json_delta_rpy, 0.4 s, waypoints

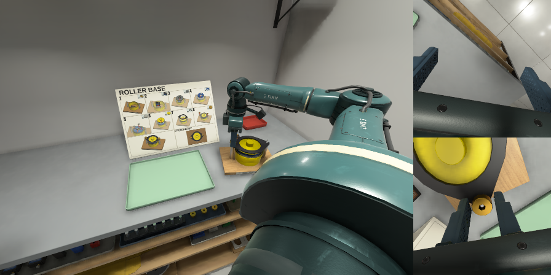R 364 -526 112, 0 0 -100, -54 84 0, 32. L 442 98 324, 0 0 -100, 0 100 0, 110. Base. Head -48 35. Camera 88 -65 495, 55 -61 -57, -74 -67 0

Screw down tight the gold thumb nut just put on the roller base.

{"right": {"position": {"x": -0.1, "y": 0.0, "z": 0.0}, "rotation": {"roll": 0.0, "pitch": 0.0, "yaw": 51.5}}, "base": {"forward": -0.1, "left": 0.0, "turn_left": 0.0}}
